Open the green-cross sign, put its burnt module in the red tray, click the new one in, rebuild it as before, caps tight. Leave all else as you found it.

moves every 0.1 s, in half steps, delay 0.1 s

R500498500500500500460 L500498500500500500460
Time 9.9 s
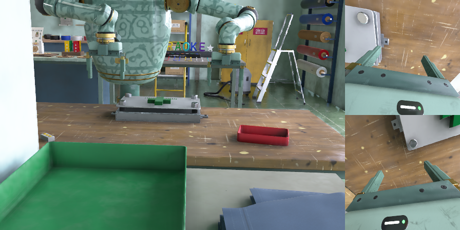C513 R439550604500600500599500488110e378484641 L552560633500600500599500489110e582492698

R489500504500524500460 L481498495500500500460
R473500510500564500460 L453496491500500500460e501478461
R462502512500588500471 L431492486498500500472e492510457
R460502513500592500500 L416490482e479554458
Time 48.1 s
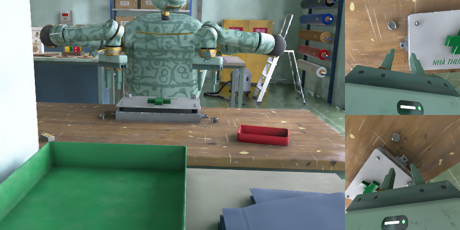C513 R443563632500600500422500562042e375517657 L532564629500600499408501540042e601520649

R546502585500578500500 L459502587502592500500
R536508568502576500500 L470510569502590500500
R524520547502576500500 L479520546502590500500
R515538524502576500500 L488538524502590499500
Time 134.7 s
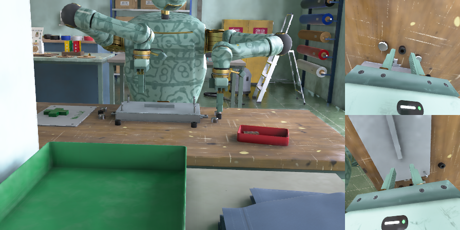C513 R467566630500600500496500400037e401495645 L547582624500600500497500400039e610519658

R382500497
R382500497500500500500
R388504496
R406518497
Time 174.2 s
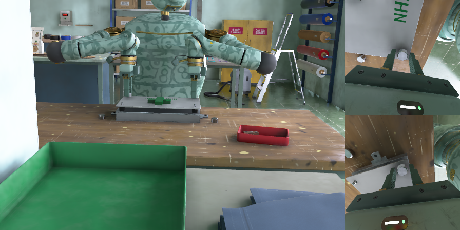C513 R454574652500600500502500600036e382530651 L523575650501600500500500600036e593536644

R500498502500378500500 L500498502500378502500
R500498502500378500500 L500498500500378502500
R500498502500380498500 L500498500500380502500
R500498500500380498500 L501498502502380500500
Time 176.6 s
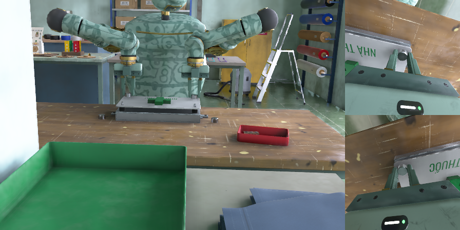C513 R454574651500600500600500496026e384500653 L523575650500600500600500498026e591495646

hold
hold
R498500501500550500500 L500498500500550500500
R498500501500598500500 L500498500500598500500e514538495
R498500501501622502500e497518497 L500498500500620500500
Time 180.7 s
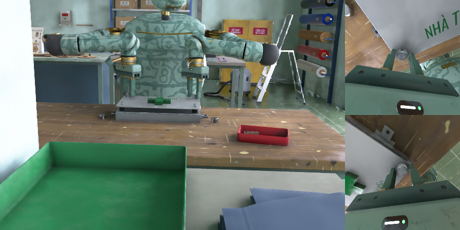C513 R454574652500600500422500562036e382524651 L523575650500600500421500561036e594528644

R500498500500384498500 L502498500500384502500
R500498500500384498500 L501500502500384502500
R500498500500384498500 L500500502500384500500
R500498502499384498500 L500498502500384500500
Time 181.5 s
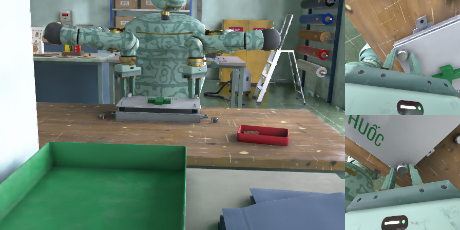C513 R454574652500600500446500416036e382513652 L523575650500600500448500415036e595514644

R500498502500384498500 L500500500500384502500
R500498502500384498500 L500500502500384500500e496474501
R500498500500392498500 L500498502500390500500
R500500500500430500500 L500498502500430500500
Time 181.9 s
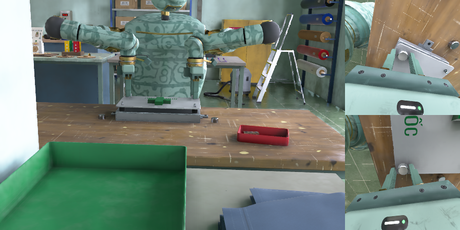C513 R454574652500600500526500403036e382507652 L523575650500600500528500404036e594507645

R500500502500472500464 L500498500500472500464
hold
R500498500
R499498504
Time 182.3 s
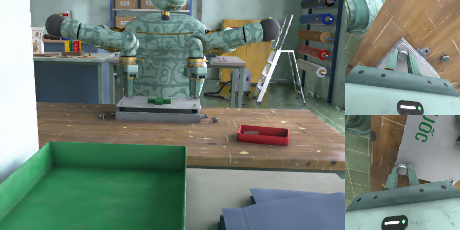C513 R454574651500600500546500411026e383505652 L523575649500600500548500412026e593505645

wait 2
R499498504500548500500 L500500502500548500500
R499498504500594502500 L500500502500596500500
R499498504500618502500 L500500502500618500500
R499498504500620502500 L500500502500618500500
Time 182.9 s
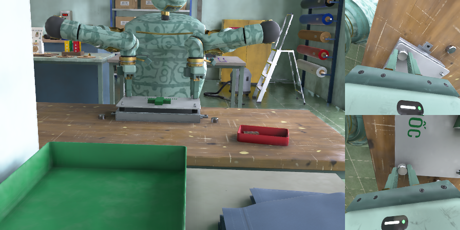C513 R454574651500600500516500401026e382507652 L523575649500600500517500402026e594507645

R499498504500620502500 L500500502500618500500
R499498504500620502500 L500500502500618500500
R500498502500620502500 L500500502500616498500
R500498502500620502500e498520500 L500500502500616498500e501540496
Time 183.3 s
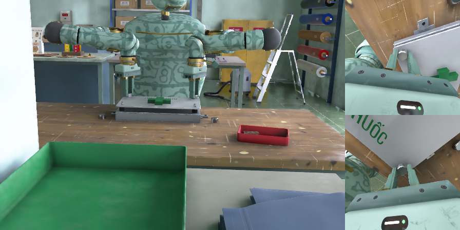C513 R454574651500600500437500422026e382513652 L523575650500600500437500422026e595514644

R500498502500620502500 L500500502500618498500
R500498502500618502500 L500500502500618500500
R498498501500618502500 L500500502500618498500
R498498501500616502500 L500500502500618498500
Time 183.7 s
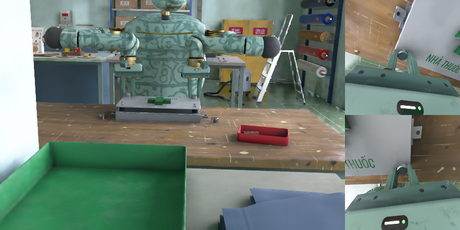C513 R454575652500600500400500497026e382518651 L523575650500600500400500495026e595522644

R498498501501618502500 L498500501500618498500
R498498501501618502500 L500500502500616498500
R498498501501610502500 L500498500500610500500e493540503
R498498501501600502500 L498498500498602500500
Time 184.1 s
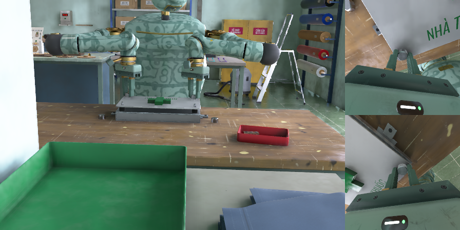C513 R454575651501600500431501572026e382525651 L523575650500600500429500571026e595528644

R498498501501588502500 L498498500498588500500
R498498501501576502500 L498498500498574500500
R497498503500562502500 L500498500500560500500
R500498502500550500500 L500498500500548500500
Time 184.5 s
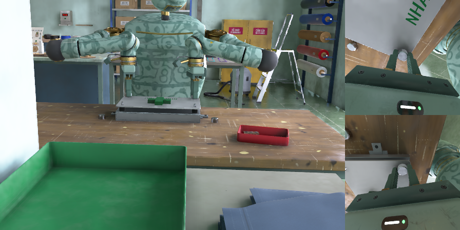C513 R454575651500600500487500599026e382530651 L523575650500600500486500599026e593535645

R500498502502538500500 L500500500498538500500
R500498502502528500500 L500500500498530500500
R500498502500516500500
R500498502500508500500 L500500500500508500500
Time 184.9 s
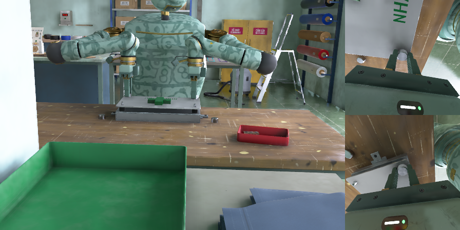C513 R454575651500600500515500599026e383532652 L523575650500600500514500599026e593537645

hold
hold
R500498502500502500516 L500500500500500500516
hold
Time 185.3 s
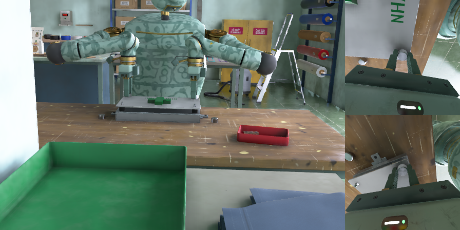C513 R454575651500600500518500598026e382532652 L523575650500600500517500599026e593538645

hold
hold
R502496500500496500500 L501494502498496500500
R500476500500484500500 L502474500498482500500
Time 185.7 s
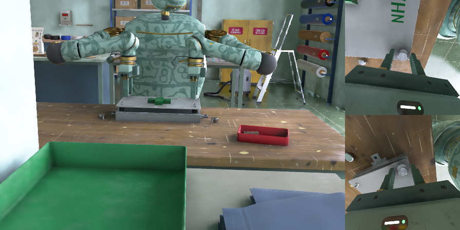C513 R454574652500600500519500598042e382532652 L523576650500600500517500599042e593538645

R499456498500464500500 L502454499500462500500
R493456488500432500500 L508456485502428500500
R484470472500404500500 L515470471502400500500e521450509
R471486446500390500500 L523486452500386500500e527464517
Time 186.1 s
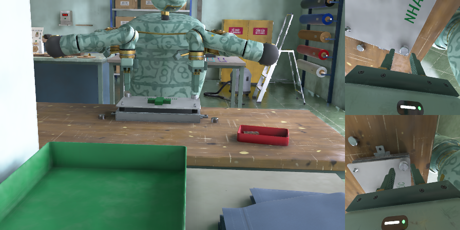C513 R453567650500600500483500599042e382526651 L524568647500600500479500598042e594529644

R460496425500386500500 L528494441500384500500e528472519
R452500413500386498500 L532498434500382500500
R450500408500384498500 L532500432498382500500
R448500408498386500500 L532498432498384500500
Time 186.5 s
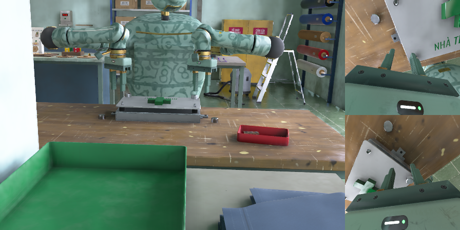C513 R444566634500600501417500555042e376518656 L530567635500600501413500549042e600522648

R451504413498386500500 L532498434498384500500
R458518426498386500500 L534500434498384500500
R468536445498386500500 L531506435498384501500
R481554467498384500500 L529518439500384502500
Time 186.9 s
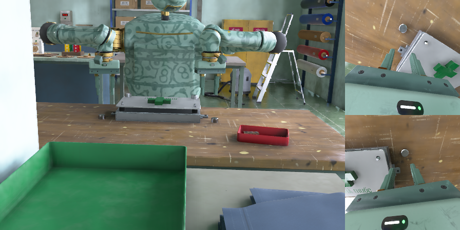C513 R435569617500600501403500477042e375513658 L537567621500600500405500468042e602517650

R492564482498384500500 L524532448500384500500
R497554493499386498500 L516552465500384500500
R498536500500394498500 L508562481498382500500
R500516502500432500500 L503554495498384500500
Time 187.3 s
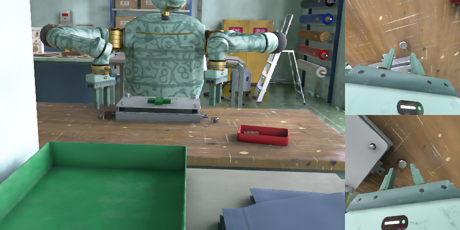C513 R433580613500600500451500413042e375515657 L541576611500600501461501408042e602517650

R501504502498472500500 L502536500498392500500
L501516502500430500500
L500504502500472500500
hold
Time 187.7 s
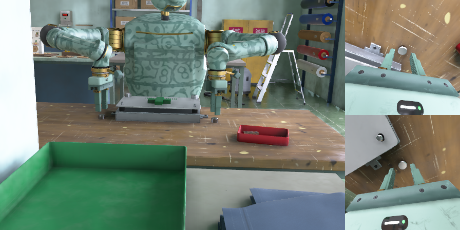C513 R433581614500600500470500405042e375515657 L542582610500600500523500403042e602517649

hold
R500516502 L500514502
R500532502 L500530502
R500538500 L500536500
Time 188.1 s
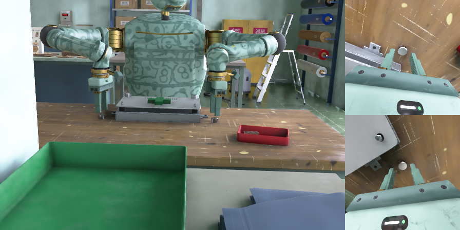C513 R433584614500600500470500405042e375516657 L541585611500600500523500403042e601518649

R500530500 L500530500
R500516502 L500516500
hold
R500500502
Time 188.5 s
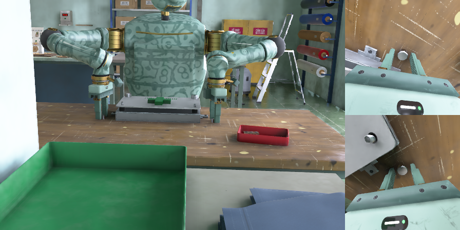C513 R433589614500600500470500405042e376519656 L541590610500600500523500403042e601521649

R500500502500500500460 L500498502500500500460
R500500502500500500460 L500498502500500500460
R502498500500500500474 L500498502500500500469
hold
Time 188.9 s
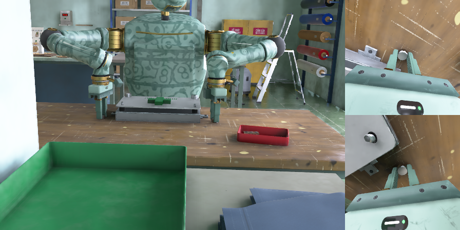C513 R432589614500600500470500405026e376519656 L541590610500600500523500403026e601521649

hold
hold
R500474502500482500500 L500474500498480500500
R500448502500462500500e499460504 L502450500498460500500
R500432502500448500500 L501434502500444500500
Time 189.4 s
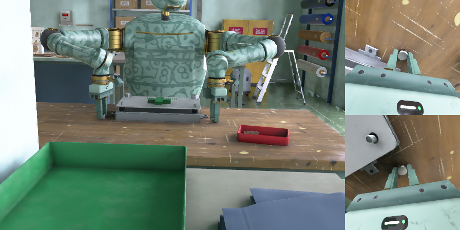C513 R433588614500600500474500403026e376518656 L541588610500600500528500404026e601520649

R502430500500442500500 L499432504500436500500
R511434498502438500500 L487432501500432500500
R523440499502436500500 L475440500500432500500
R544456498500436500500 L454456502502432500500
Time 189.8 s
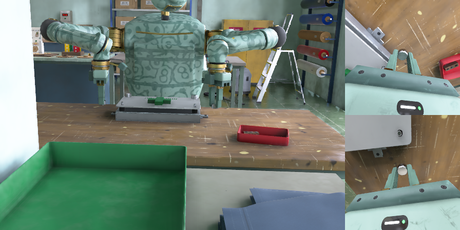C513 R434573614500600500515500401026e376509657 L540574610500600499566499425026e601510650

R564472497500436500500 L438474502500432502500
R573490496500438500500 L430490502500432502500
R568500497500438498500 L432500503500432502500
R549512499500436498500 L450512503500432500500
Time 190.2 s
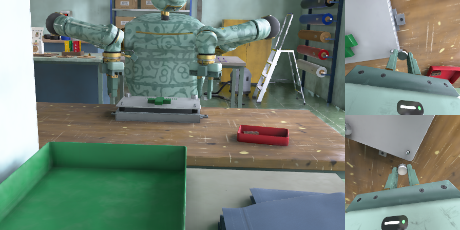C513 R445567613499600500557501418026e385504651 L529568610500600500594500465026e592502645

R527520500499440498500 L473520502500436500500
R510516500498462500500 L489516502500460502500
R503506503500486500500 L498504501500484502500
hold
